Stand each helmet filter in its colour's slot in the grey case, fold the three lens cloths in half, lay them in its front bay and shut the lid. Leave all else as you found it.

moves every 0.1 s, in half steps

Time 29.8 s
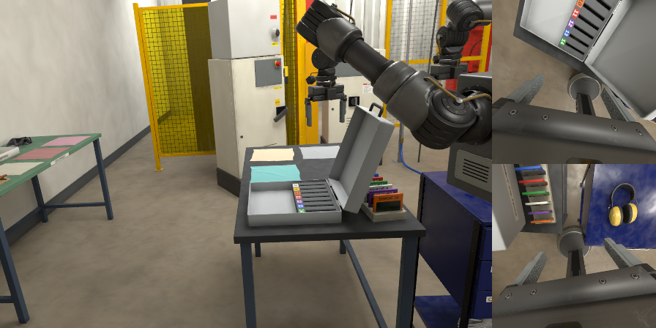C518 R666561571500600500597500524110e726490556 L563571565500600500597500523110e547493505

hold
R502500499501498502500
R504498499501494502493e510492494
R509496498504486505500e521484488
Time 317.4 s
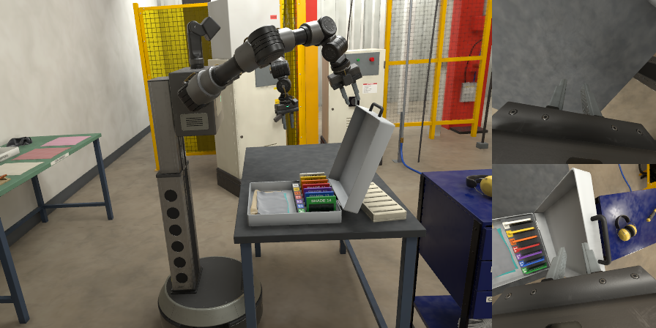C518 R599560608538590520592462497030e515504570 L547608719508600500403508478028e536517775

R570480472499502493500
R567480474
R560484478499500496500
R547488484499500496500
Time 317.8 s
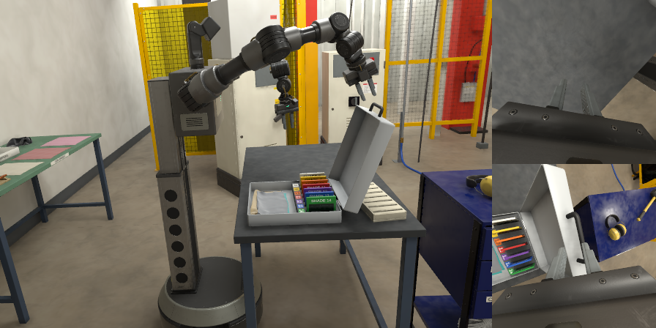C518 R612556603541589520591459496030e521503582 L547608719508600500403508478028e536517775

R531492487499500496500
R515494493
hold
hold
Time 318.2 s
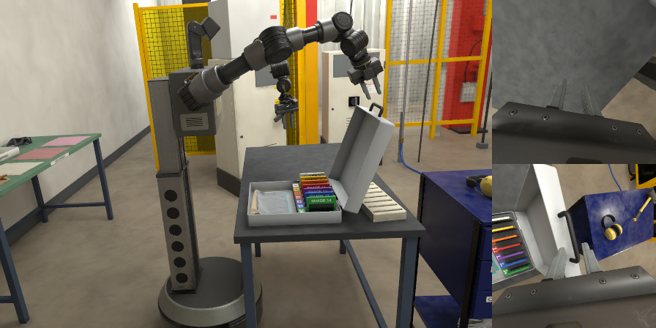C518 R615555602542589519591458496030e524504586 L547608719508600500403508478028e536517775

R498500501
hold
hold
R501504502
R504508502500500500496
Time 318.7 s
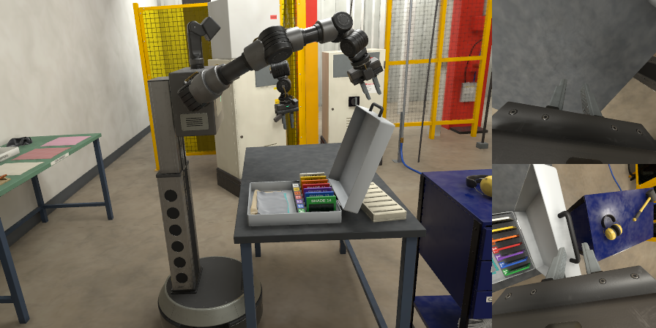C518 R615556602542589519591458496030e524504586 L547608719508600500403508478028e536517775

R507516502
R511522504500500500494
R514528507
R514530507
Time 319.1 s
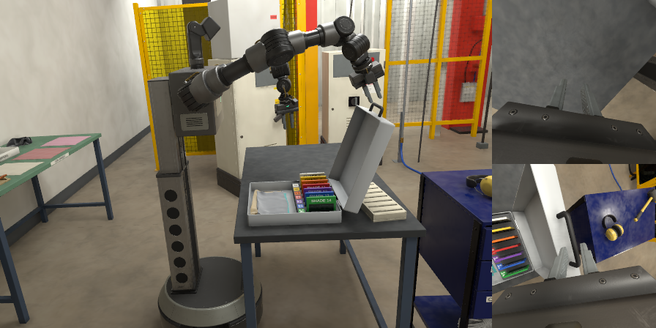C518 R617560603542589519591458496024e525507587 L547608719508600500403508478028e536517775

R514528507
R511524507
R510522505
R510520505
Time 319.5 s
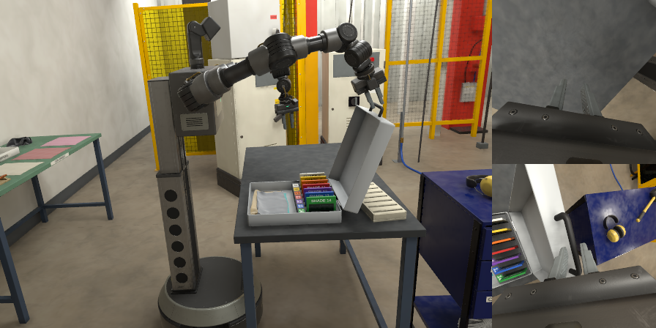C518 R620565604542589519591458496024e528510588 L547608719508600500403508478028e536517775

R508518504
R508516504
R505512503
R504508502
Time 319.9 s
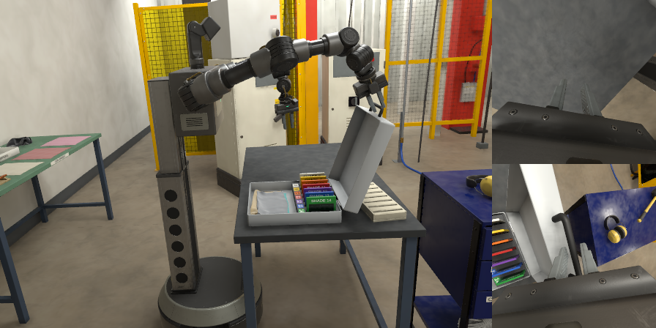C518 R622569605542589519591458496024e529513590 L547608719508600500403508478028e536517775

hold
R500500500
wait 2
R500500500500500500497
R500500500500500500496
hold
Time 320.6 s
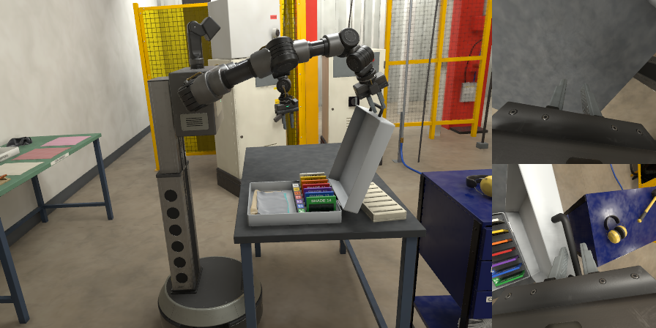C518 R622569605542589519591458496024e529513590 L547608719508600500403508478028e536517775

hold
R500500500500500500497
hold
R498500501500500500497
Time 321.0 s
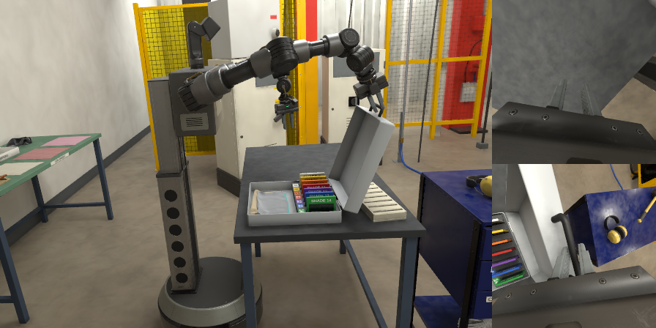C518 R622569605542589519591458496017e529513590 L547608719508600500403508478028e536517775

hold
R499498498500500500497
hold
R502498499499500498497
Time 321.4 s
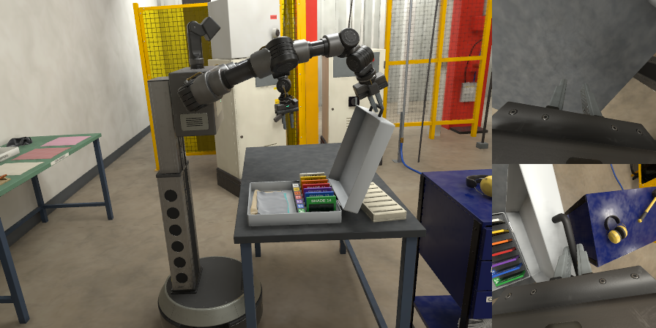C518 R622569605542589519591458496012e529513590 L547608719508600500403508478028e536517775

hold
hold
R500498500500500500500
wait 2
R492496499
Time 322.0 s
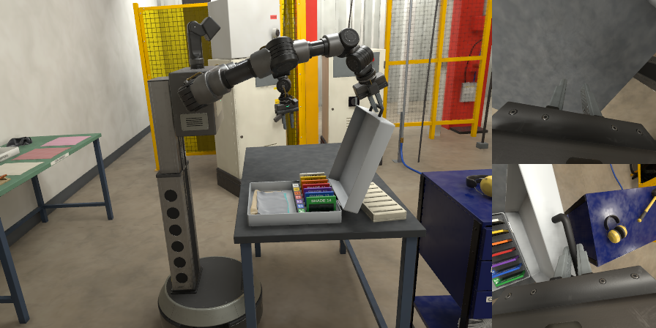C518 R622569605542589519591458496012e529513589 L547608719508600500403508478028e536517775

R484492500
R474486501500500497500
R467484502
R462482501499498496500
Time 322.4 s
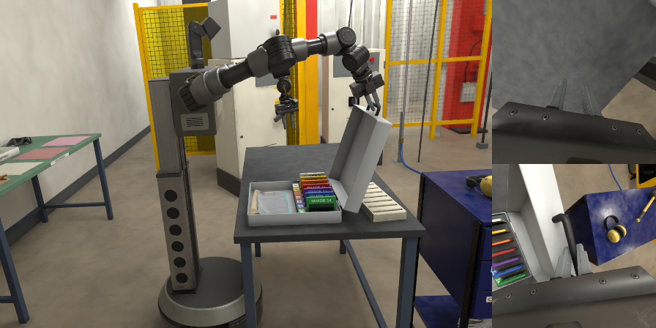C518 R618568605544588519590456496012e525511582 L548608719508600500403508478028e536517775

R457482502
R454482502500500497500
R450484503500500497500e460484447
R444484503500498494500
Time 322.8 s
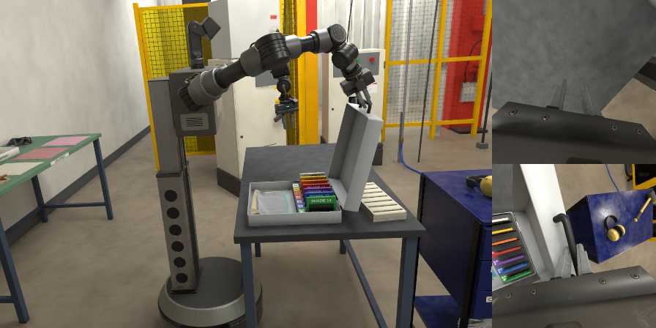C518 R610565605546587519589454496012e519508572 L548608719508600500403508478028e536517775

R440484504
R439486502500500497500
R439488502499500496500
R436490502499500496500
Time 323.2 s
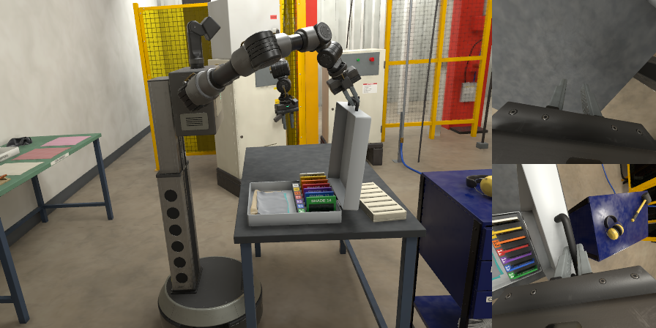C518 R598562606550585518587450496012e510507561 L547608719508600500403508478028e537517775

R434492503499498496500
R432496503500498497500
R432498503502498496500e458498462
R434500503500500497500
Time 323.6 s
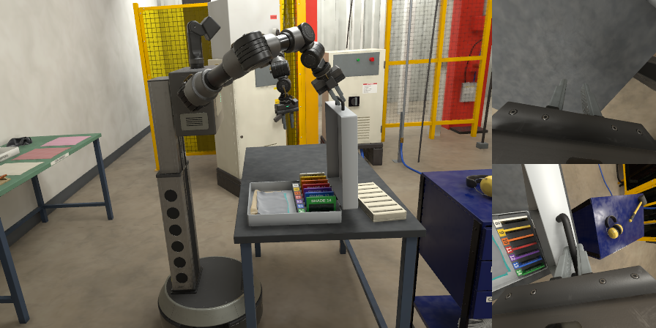C518 R584560606553583519584446496011e502507553 L547608719508600500403508478028e537517775

R437504503499500496500
R440506504499500496500
R442508502500498497500
R444508503500500497500
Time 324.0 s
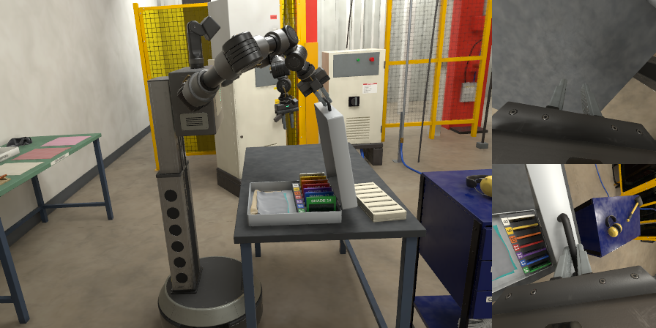C518 R572561607557580518582443496012e495508547 L547608719508600500403508478028e537517775

R449510502500500497500
R454510502
R457510502500500500500
R463510503500500497500
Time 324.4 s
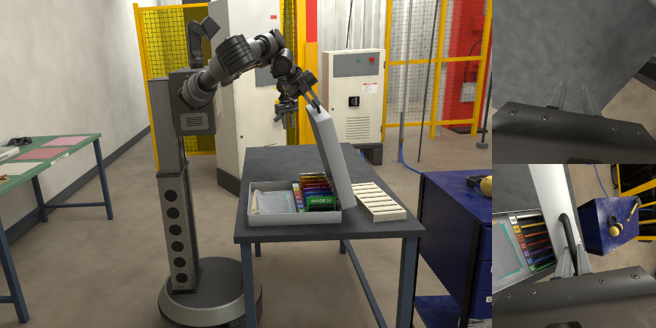C518 R562562607559579518581441496012e490510543 L547608719508600500403508478028e537517775

R467510502
R473510502
R480508501500500500500e488498495
R488506502
